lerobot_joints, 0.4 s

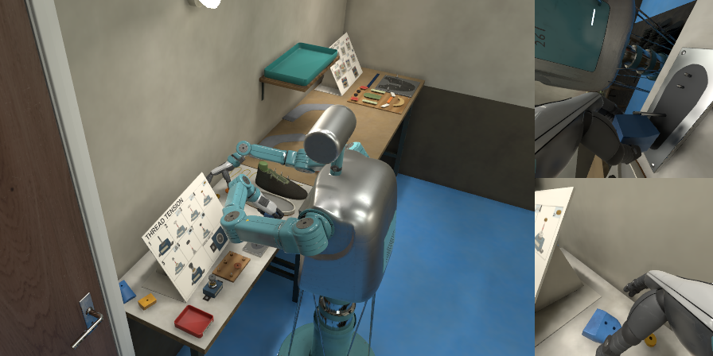R joints 58 27 -35 59 80 -63 -3, 629 -173 91, -19 53 -83, 94 34 0, 96, tips 15 -11 123, 21 105 125, 4 105 125. L joints 76 -5 -87 66 113 -80 -128, 356 -139 75, -2 -47 -88, 100 -4 1, 40, tips 15 -18 124, 21 -74 125, 4 -72 126. Torso joints 296. Base. Camera -251 1302 1405, 32 -74 -59, -91 -41 2
{"right_j1.pos": 58.0, "right_j2.pos": 27.1, "right_j3.pos": -35.2, "right_j4.pos": 59.2, "right_j5.pos": 79.8, "right_j6.pos": -62.5, "right_j7.pos": -3.4, "right_grip.pos": 100, "right_thumb_x.pos": 15.3, "right_thumb_y.pos": -10.9, "right_thumb_z.pos": 123.2, "right_index_x.pos": 21.3, "right_index_y.pos": 104.6, "right_index_z.pos": 124.6, "right_middle_x.pos": 4.1, "right_middle_y.pos": 104.9, "right_middle_z.pos": 125.3, "left_j1.pos": 76.0, "left_j2.pos": -4.8, "left_j3.pos": -86.7, "left_j4.pos": 65.7, "left_j5.pos": 113.1, "left_j6.pos": -79.7, "left_j7.pos": -127.5, "left_grip.pos": 42, "left_thumb_x.pos": 15.3, "left_thumb_y.pos": -17.7, "left_thumb_z.pos": 124.3, "left_index_x.pos": 20.6, "left_index_y.pos": -73.7, "left_index_z.pos": 125.4, "left_middle_x.pos": 3.9, "left_middle_y.pos": -72.3, "left_middle_z.pos": 125.8, "t1.pos": 296.2, "forward.pos": 0.0, "left.pos": 0.0, "turn_left.pos": 0.0}

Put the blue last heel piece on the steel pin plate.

{"right_j1.pos": 57.6, "right_j2.pos": 26.6, "right_j3.pos": -35.4, "right_j4.pos": 58.8, "right_j5.pos": 79.4, "right_j6.pos": -61.9, "right_j7.pos": -3.9, "right_grip.pos": 100, "right_thumb_x.pos": 15.2, "right_thumb_y.pos": -11.2, "right_thumb_z.pos": 123.9, "right_index_x.pos": 21.2, "right_index_y.pos": 104.2, "right_index_z.pos": 125.4, "right_middle_x.pos": 4.0, "right_middle_y.pos": 105.1, "right_middle_z.pos": 125.3, "left_j1.pos": 75.8, "left_j2.pos": -4.7, "left_j3.pos": -86.7, "left_j4.pos": 65.6, "left_j5.pos": 113.0, "left_j6.pos": -79.8, "left_j7.pos": -127.7, "left_grip.pos": 26, "left_thumb_x.pos": 17.1, "left_thumb_y.pos": -44.2, "left_thumb_z.pos": 118.1, "left_index_x.pos": 20.2, "left_index_y.pos": -55.7, "left_index_z.pos": 121.3, "left_middle_x.pos": 4.2, "left_middle_y.pos": -62.6, "left_middle_z.pos": 123.1, "t1.pos": 296.3, "forward.pos": 0.0, "left.pos": 0.0, "turn_left.pos": 0.0}
